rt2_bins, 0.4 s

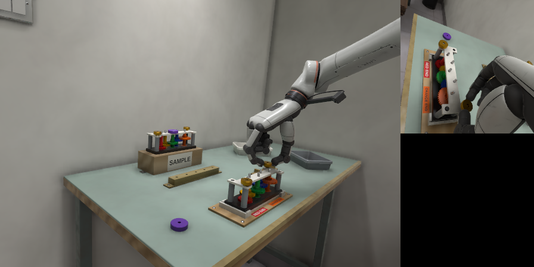R 532 220 875, 0 0 -100, -10 100 0, 10, tips 26 44 154, 25 88 157, 9 63 101, -14 59 91, -30 58 82. Base. Camera -83 515 1065, 97 -16 -17, -15 -99 7

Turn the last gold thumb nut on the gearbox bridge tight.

0 128 128 128 128 128 128 238 114 132 128 141 125 127 128 128 128 128 128 128 128 128 128 128 128 128
